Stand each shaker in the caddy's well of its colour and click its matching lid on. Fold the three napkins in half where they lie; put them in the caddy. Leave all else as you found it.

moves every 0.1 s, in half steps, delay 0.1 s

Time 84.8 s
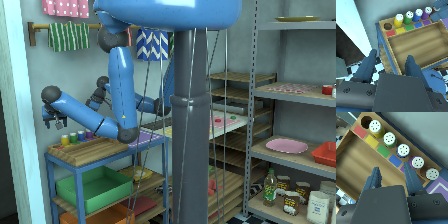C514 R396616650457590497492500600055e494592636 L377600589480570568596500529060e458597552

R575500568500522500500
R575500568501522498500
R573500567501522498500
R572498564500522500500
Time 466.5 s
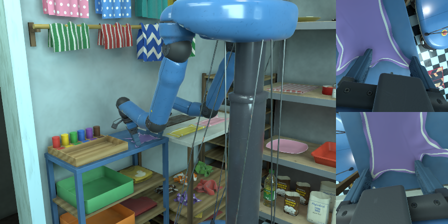C514 R479648692483597482428500569089e554601658 L457648662527596508530500405078e486599592

L485518494497486501504
L485518494497486501500
L485518494497488501500
L485518494497488501500
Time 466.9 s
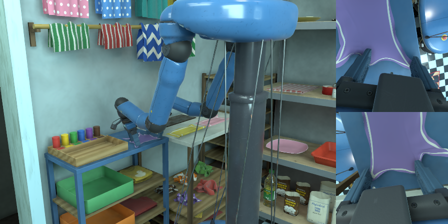C514 R479648691483597482428500569089e554601658 L455648662527596511539500408081e486599591

L485518494497488501504
L485518494497488501500
L486518492497488501500
L484518491497486503500
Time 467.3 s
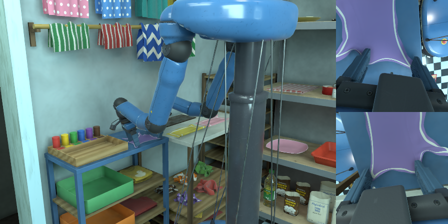C514 R479648691483597482428500569089e554601658 L454648662526596514546500411085e486599591

L484518491497486503504
L483518493497488501500
L484518491497488501500
L484518491497488501500
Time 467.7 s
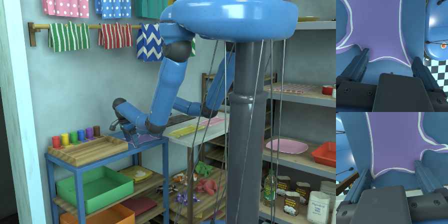C514 R479648691483597482428500569088e554601658 L452648662524596516554500416088e486599590

L483518493497488501504
L483518493497486501500
L486518492497488501500
L486518492497490503500
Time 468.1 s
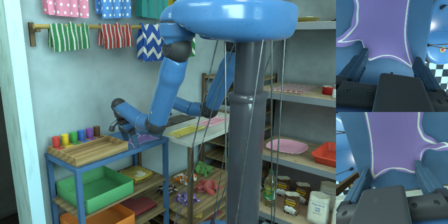C514 R478648691483597482428500569088e554601658 L450648661523596518561500421092e486600589

L487518494497492503500
hold
hold
hold
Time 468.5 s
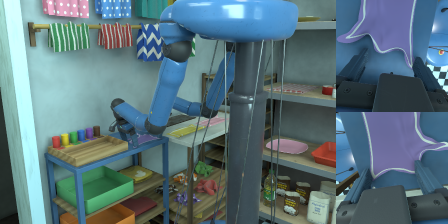C514 R479648692483597482428500569088e554601658 L449648661522596518565499424093e485600589

hold
L496514498500500504500
L499510502503500508500
L499506502505500513500
L500502500508502517497
L504502502509508519500
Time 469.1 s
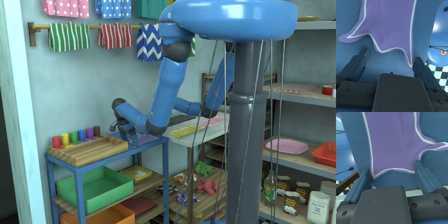C514 R478648691483597482428500569088e554601658 L449648661518596520566503425093e487601587

L508504501507516518494
L511508500502522516500
L512510503496528514495
L513512501494530513500
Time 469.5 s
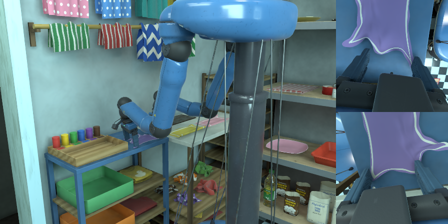C514 R478648691483597482428500569088e554601658 L451647661509597522557513419086e491603584

L513512501496530514496
L512512498497530512500
L510512498498528510500
L508512497497524507500
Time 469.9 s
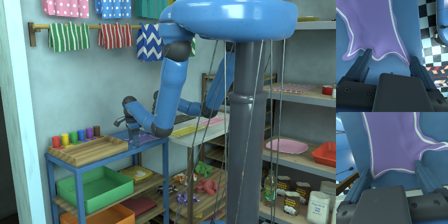C514 R479648692483597482428500569088e554601658 L454647661505599516536513408078e493603585

L505512498496518505500
L503512499495512502500
L499512497494506499500
hold
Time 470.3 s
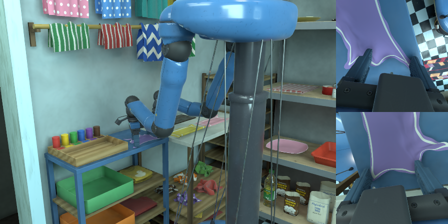C514 R478648692483597482428500569088e554601658 L456648661503599512523511403078e493602586

L498510499
hold
hold
L496512498497496501500
